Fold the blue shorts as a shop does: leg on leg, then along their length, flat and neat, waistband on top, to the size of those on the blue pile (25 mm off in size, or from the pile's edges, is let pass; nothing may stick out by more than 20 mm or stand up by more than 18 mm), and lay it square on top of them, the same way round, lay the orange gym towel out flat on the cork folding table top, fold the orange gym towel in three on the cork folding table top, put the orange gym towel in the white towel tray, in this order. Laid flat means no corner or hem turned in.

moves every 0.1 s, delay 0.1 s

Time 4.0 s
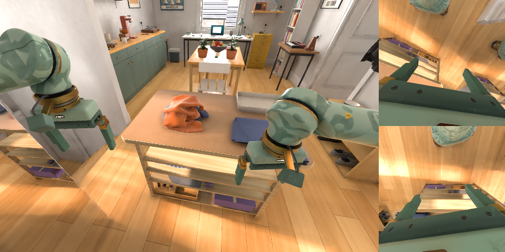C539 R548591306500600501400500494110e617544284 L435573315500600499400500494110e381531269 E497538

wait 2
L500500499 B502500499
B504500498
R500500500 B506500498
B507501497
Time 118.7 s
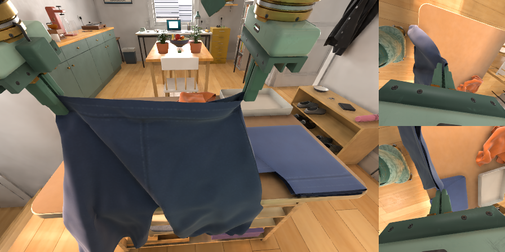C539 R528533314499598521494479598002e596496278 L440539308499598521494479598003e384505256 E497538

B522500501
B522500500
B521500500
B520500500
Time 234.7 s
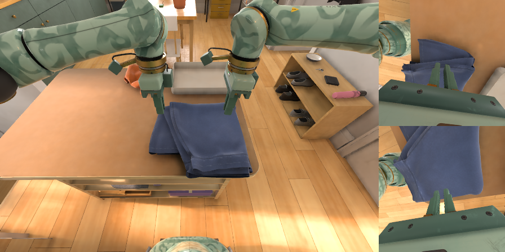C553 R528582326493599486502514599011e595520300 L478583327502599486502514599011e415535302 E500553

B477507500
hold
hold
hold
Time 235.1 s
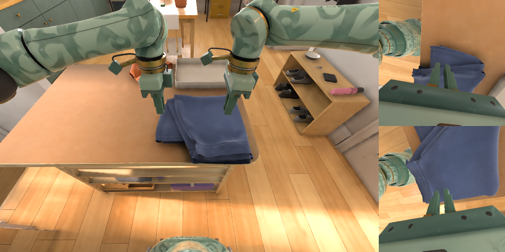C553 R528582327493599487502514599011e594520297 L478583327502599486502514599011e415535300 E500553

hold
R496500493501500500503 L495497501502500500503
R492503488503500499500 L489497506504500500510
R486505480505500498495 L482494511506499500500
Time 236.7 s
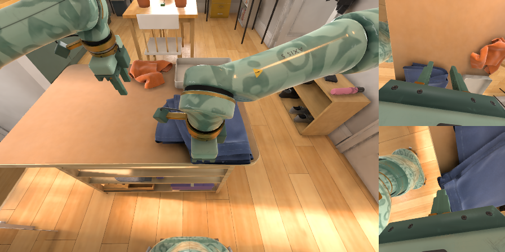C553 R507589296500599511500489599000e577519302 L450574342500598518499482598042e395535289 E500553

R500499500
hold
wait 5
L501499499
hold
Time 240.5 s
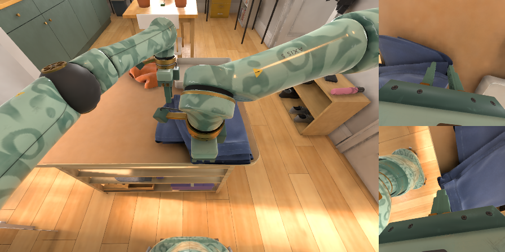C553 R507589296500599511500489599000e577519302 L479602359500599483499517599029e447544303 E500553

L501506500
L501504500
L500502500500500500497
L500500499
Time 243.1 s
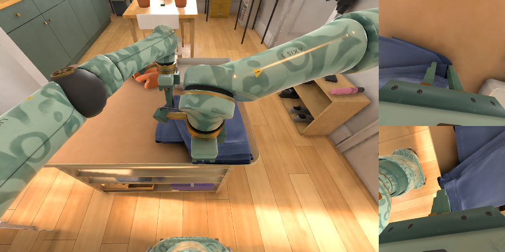C553 R507589296500599511500489599000e577519302 L479606359500599483499517599028e449546303 E500553

L500500497497500500490
L500500497496500500500
L500500497496500500493
L500500498497500500500
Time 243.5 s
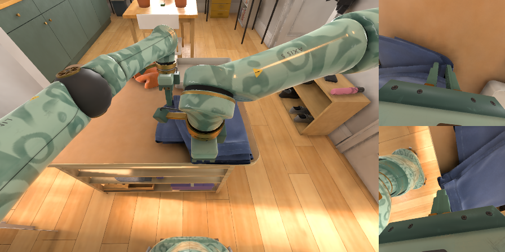C553 R507589296500599511500489599000e577519302 L479606358500598479499521598018e452546303 E500553

L500500497497501500494e532495493
L500500497498501501494e525496494
Le510498497
L500500499
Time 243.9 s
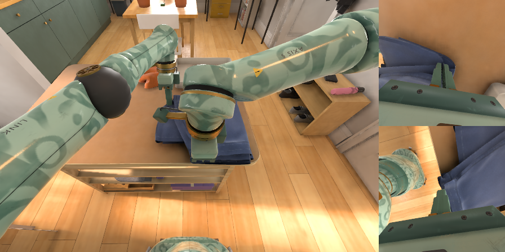C553 R507589296500599511500489599000e577519302 L479606357500597475500525597005e462544301 E500553

hold
hold
L500500501501500500500e483504504
L500499501502500500500e468507506
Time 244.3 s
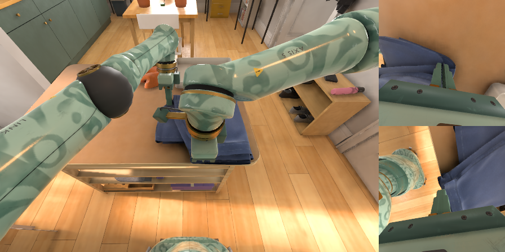C553 R507589296500599511500489599000e577519302 L479606357500597475500525597005e463544301 E500553

L499498501504500500500e468506506
L499497504505500499500e476505503
L500498504505500499500
L500499505504500500500
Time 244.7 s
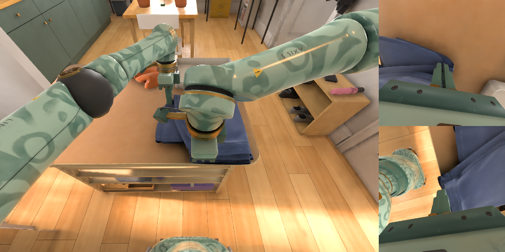C553 R507589296500599511500489599000e577519302 L479605358500598480500520598005e451546303 E500553

L499498506504500500500
L499498505504500500500
L499499503
L499500502502500500500
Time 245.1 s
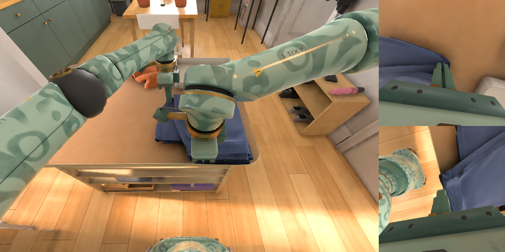C553 R507589296500599511500489599000e577519302 L479605360500599486500514599005e448547303 E500553

hold
hold
L500500500
hold
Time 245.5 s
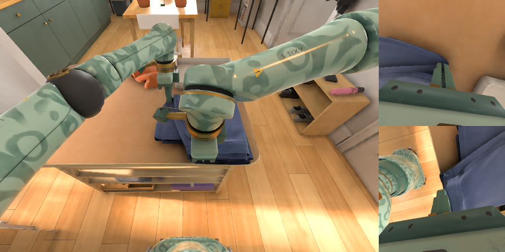C553 R507589296500599511500489599000e577519302 L479605361500599487500513599005e447547303 E500553

hold
L500498503501500500509
L500497505503499500517
L500497506504499500500
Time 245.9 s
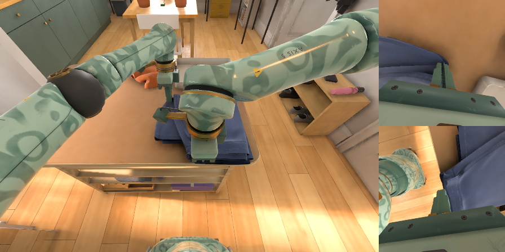C553 R507589296500599511500489599000e577519302 L479605362500599487500513599014e448547303 E500553

L499498506504500500500
L500497506504500500500
L500497506504500500500
L500498506504500500500
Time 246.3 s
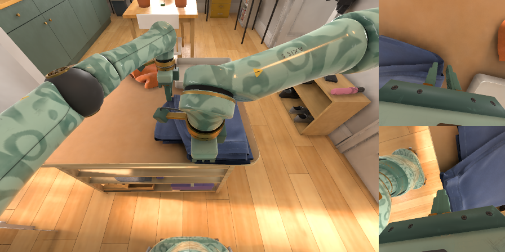C553 R507589296500599511500489599000e577519302 L479604364500600493499507600022e447546303 E500553

L500498505504500500500
L500498506504500500500
L500498506504500500500
L501498503503500500500
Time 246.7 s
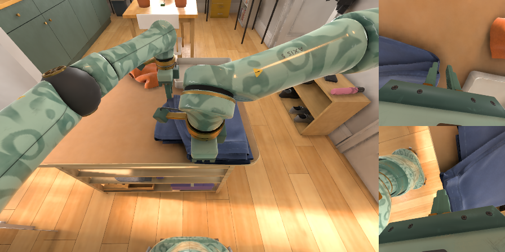C553 R507589296500599511500489599000e577519302 L479603367500600499499501600022e446546303 E500553

hold
hold
hold
L499496501503500500503
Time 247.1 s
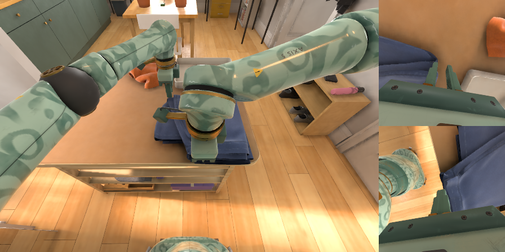C553 R507589296500599511500489599000e577519302 L479603368500600502499498600022e445546303 E500553

L497490501505500500508
L494484501507500500500
L492480501507500499505
L489478499506500499500
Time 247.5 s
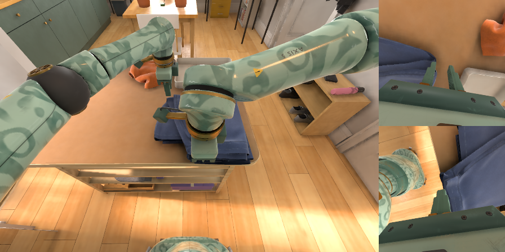C553 R507589296500599511500489599000e577519302 L478599369499600508499492600030e438545303 E500553

L487478498504500500504
L486478497503500500500
L485479495503500500504e477488497
L484480494503500500500
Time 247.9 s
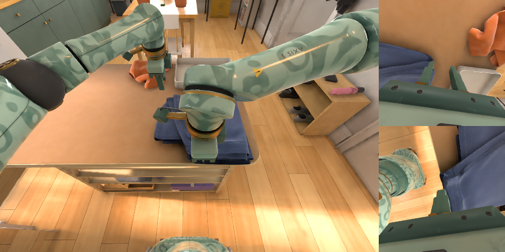C553 R507589296500599511500489599000e577519302 L472590368500599516499484599039e428542303 E500553

L484483494503500500500
L488488496
L492493497501500500500
L496496498
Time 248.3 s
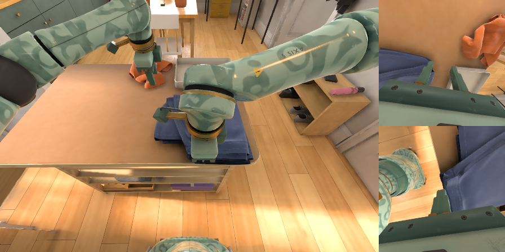C553 R507589296500599511500489599000e577519302 L466583366500598520499480598043e419538301 E500553

hold
hold
hold
R499501502
R498503504499500500500
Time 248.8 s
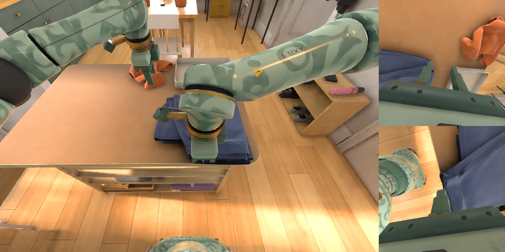C553 R507589296500599511500489599000e577519302 L465582365500598521499479598043e418538300 E500553

R497506507498500500500
R496508509498500500500
R496509509498500500500
R497510508498500500500
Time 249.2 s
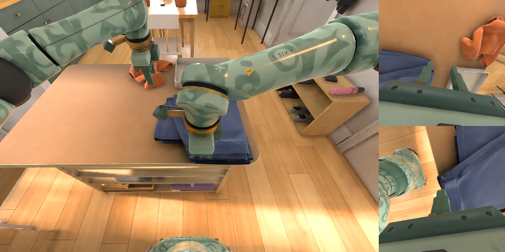C553 R506592299500600508500492600000e576521303 L465582365500598521499479598043e418538300 E500553

R499512507498500500500
R500513505
R500512503
R500511502
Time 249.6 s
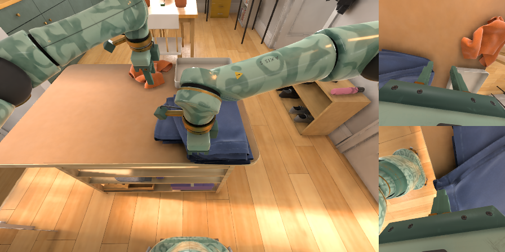C553 R505597302500600505500495600000e575525304 L465582365500598521499479598043e418538300 E500553

R500509501
R500505501
R500502500
hold
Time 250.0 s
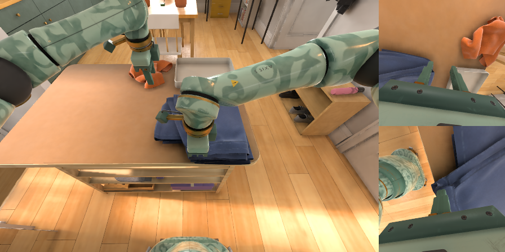C553 R505601303500600506500494600000e575527304 L465582365500598521499479598043e418538300 E500553

hold
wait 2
R500501499
hold
R500502500
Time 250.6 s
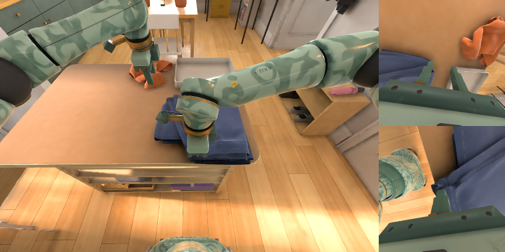C553 R505601303500600506500494600000e575528304 L465582365500598521499479598043e418538300 E500553

hold
hold
R501499499
hold
hold
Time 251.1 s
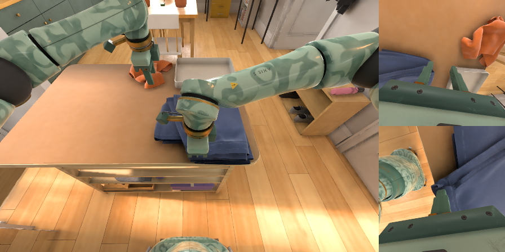C553 R505602303500600506500494600000e575528304 L465582365500598521499479598043e418538300 E500553

hold
R500501499
hold
R500501500
hold
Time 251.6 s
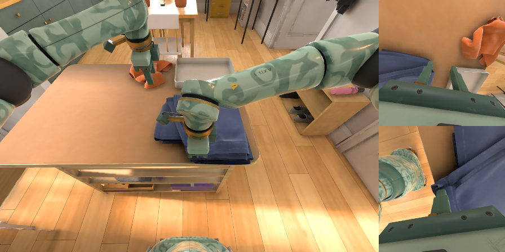C553 R505602303500600506500494600000e575528304 L465582365500598521499479598043e418538300 E500553

hold
hold
R500500499
hold
R500501499
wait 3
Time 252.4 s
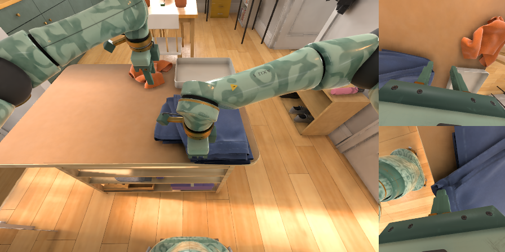C553 R505603303500600506500494600000e575528304 L465582365500598521499479598043e418538300 E500553

R500500500
R500501500
hold
R500501499
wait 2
